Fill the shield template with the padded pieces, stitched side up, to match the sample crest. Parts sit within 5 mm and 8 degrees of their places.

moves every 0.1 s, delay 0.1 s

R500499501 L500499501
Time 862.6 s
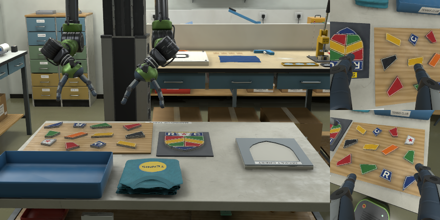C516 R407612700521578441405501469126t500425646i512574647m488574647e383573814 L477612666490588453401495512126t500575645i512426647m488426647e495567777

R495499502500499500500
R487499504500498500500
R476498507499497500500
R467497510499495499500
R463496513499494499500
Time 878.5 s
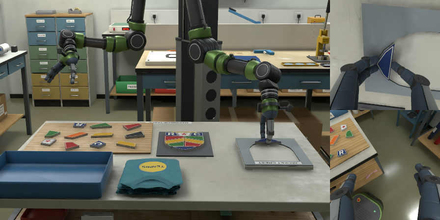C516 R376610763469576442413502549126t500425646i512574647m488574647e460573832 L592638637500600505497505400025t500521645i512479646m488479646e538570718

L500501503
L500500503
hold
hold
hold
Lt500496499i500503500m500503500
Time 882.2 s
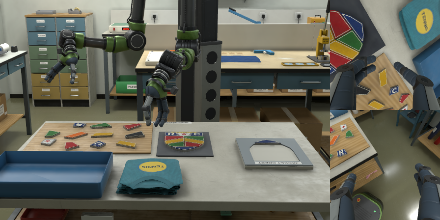C516 R376610763469576442413502549126t500425646i512574647m488574647e460573832 L485619628491595470439471426039t500528646i512472646m488472646e523573742

L418502501503514501500
L418502502505514500500
L418502503506513499500
L419504504508513497500
L420507506509512495500
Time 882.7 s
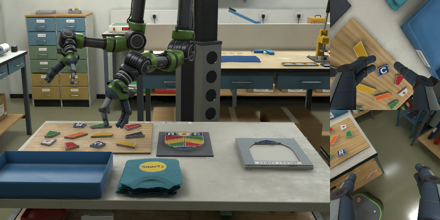C516 R376610763469576442413502549126t500425646i512574647m488574647e460573832 L450621629486597478425475439039t500528646i512472646m488472646e517573728

L421511508511511493500
L428517510511510492500
L441523511511508492500
L458527510509506493500
L475525508506504494500
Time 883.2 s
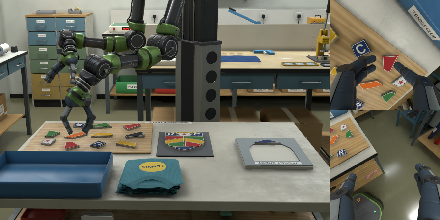C516 R376610763470576442413502549126t500425646i512574647m488574647e460573832 L419628632495600495415494448039t500528646i512472646m488472646e496565709

L487519505504503496500
L496511503
hold
hold
hold
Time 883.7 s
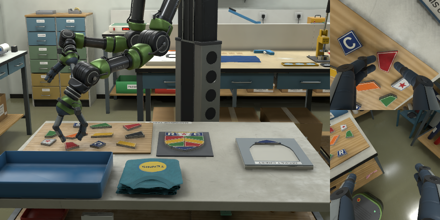C516 R376610763469576442413502549126t500425646i512574647m488574647e460573832 L414635634500600500413500451039t500528646i512472646m488472646e488559703

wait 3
L499501501t500507500i500494500m500494500
L498504502t500510500i500491500m500491500
L497507502
L498508503
L499510502
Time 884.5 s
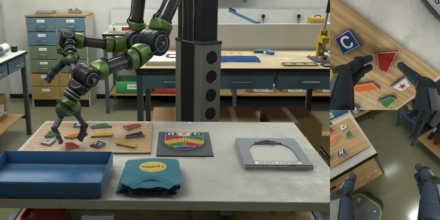C516 R376610763470576442413502549126t500425646i512574647m488574647e460573832 L413637634500600500413500451056t500537646i512465646m488464646e487559702

L500512502
L501511501
L501507501
hold
hold
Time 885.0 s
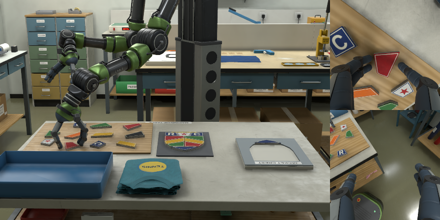C516 R376610763469576442413502549126t500425646i512574647m488574647e460573832 L413641634500600500413500451057t500538646i512464646m488463646e486558701

hold
Lt500491500i500508500m500508500
Lt500488500i500512500m500512500
Lt500488500i500512500m500512500
Lt500498499i500501500m500501500
Lt500496498i500503499m500501499
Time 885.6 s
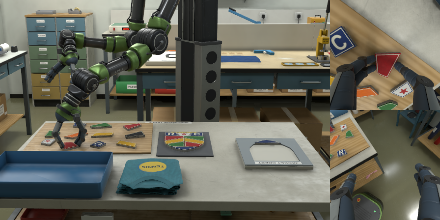C516 R376610763470576442413502549126t500425646i512574647m488574647e460573832 L412641634500600500413500451040t500530646i512472647m488474647e486558701

Lt500493498i500504499m500502499
hold
Li500505499m500503500
L501497501i500506499
L501491501
L504482499498499502500
L509472497497499504500t500495499
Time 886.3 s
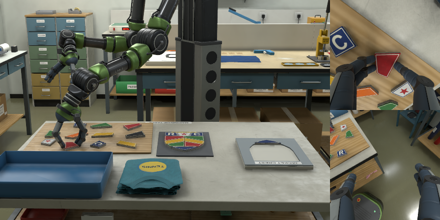C516 R376610763470576442413502549126t500425646i512574647m488574647e460573832 L413640634500600500413500451039t500528645i512471646m488474646e486558702

L522467494494498506500t500497499i500505499m500502499
L539463491491496508500
L557467489489494509500t500496499
L569473488488492509500t500495499
L576481489489491507500t500494499i500506499m500503499
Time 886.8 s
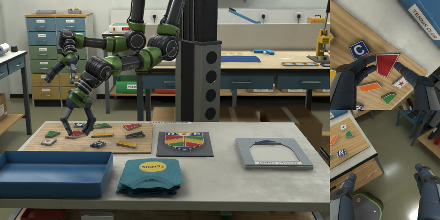C516 R376610763470576442413502549126t500425646i512574647m488574647e460573832 L423627631491599490416487448039t500529645i512471646m488474646e500566711

L579487490491490505500
L580492492492489504500
L580495493493488502500
L580496495495488501500
L580497496496488500500
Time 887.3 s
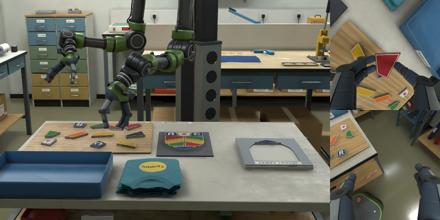C516 R376610763470576442413502549126t500425646i512574647m488574647e460573832 L457621626485596475426473439039t500528645i512471646m488474646e517573728

L580497496497488499500
L580498497498488498500
L580499497499487498500
L580500498500487497500
L580499498501487497500
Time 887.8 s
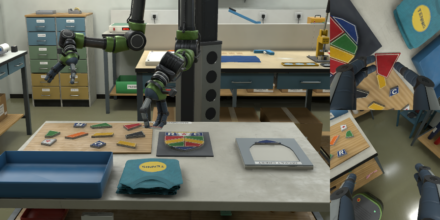C516 R376610763470576442413502549126t500425646i512574647m488574647e460573832 L491620625491595469438470428039t500528645i512471646m488474646e523573740

L580500499502487497500
L580500499503487497500
L580502499504487497500
L580502500505488497500
L580504501507488497500
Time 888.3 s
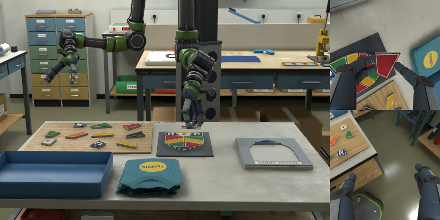C516 R376610763470576442413502549126t500425646i512574647m488574647e460573832 L526621624500596471452474416039t500528645i512471646m488474646e522573740

L580505502509488497500
L580506503511488498500
L579508504513489499500
L578511505515489500500
L571515506517490501500
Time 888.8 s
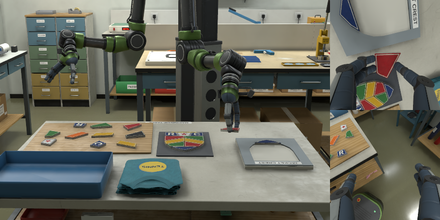C516 R376610763470576442413502549126t500425646i512574647m488574647e460573832 L560623625506599484467487407039t500528645i512471646m488474646e527573729

L560520506518491502500
L544523505517493502500
L526523504515495501500
L512518504510497501500
L504510503
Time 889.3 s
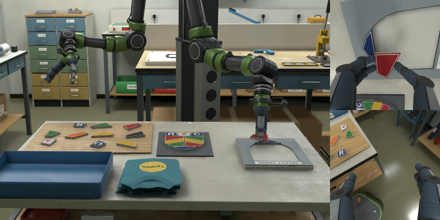C516 R376610763470576442413502549126t500425646i512574647m488574647e460573832 L584632627503599510478511403039t500528645i512471646m488474646e540568712

hold
hold
hold
L500499501500500500500
hold
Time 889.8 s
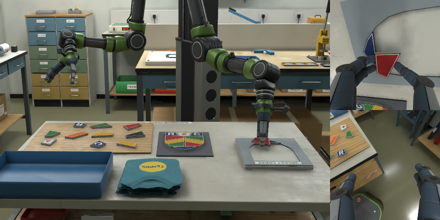C516 R376610763470576442413502549126t500425646i512574647m488574647e460573832 L585635628503599515480515403039t500528645i512471646m488474646e541567709

hold
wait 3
L500499501500499499500
L500499501499496496500
L500500500499495494500
L500502501
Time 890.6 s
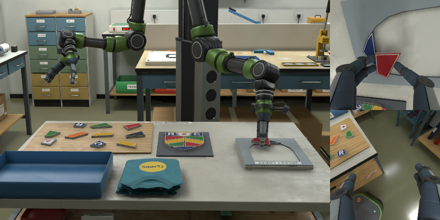C516 R376610763469576442413502549126t500425646i512574647m488574647e460573832 L585635628504599515481515403039t500528645i512471646m488474646e540567710

L499505501
L500507502
L500507502
L501505502
L500503501
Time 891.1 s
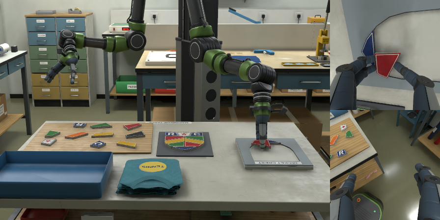C516 R376610763470576442413502549126t500425646i512574647m488574647e460573832 L585637628508599514485515402039t500528645i512471646m488474646e539568710

L500502502
hold
L500500503
hold
L500500502
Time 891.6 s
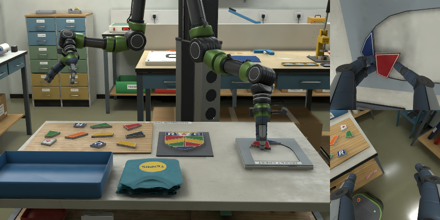C516 R376610763470576442413502549126t500425646i512574647m488574647e460573832 L585638628508599514485515402038t500528645i512471646m488474645e539568711

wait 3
Lt500496500i500505499
Lt500499500i500502500m500501500
Lt500501500i500499500m500499500
Lt500502500i500498500m500498500
Lt500504500i500497500m500496500
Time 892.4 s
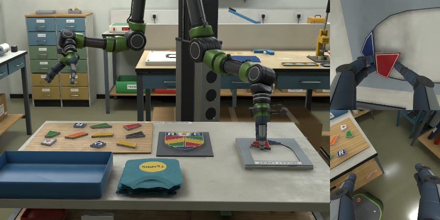C516 R376610763470576442413502549126t500425646i512574647m488574647e460573832 L584638628508599514485515402040t500529645i512471647m488474645e539568711

Lt500505500i500496500m500495500
Lt500505500
Lt500505500i500498500m500498500
Lt500505500
hold
L500499501
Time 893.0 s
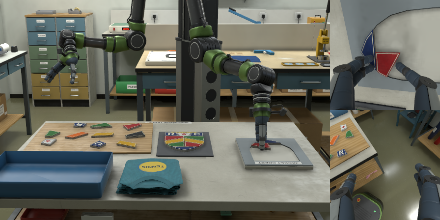C516 R376610763470576442413502549126t500425646i512574647m488574647e460573832 L584638628508599514485515402049t500533645i512466647m488469645e539568711

L500494501t500503501
L499487501t500503501
L492475500495503500500t500501501m500499500
L481466501489508500500t500499500m500498501
L461464502484513499500
